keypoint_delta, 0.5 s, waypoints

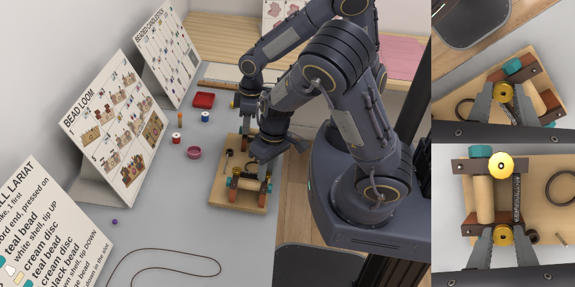R 125 719 1004, 0 100 0, -13 0 -99, 26. L 166 718 792, 0 100 0, -74 0 -67, 26. Base. Camera 813, 3 62 79, 100 -4 0

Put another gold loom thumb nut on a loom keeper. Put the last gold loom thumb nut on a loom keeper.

R500501499502499515499499485 L500501500489499490511499511 B500500500
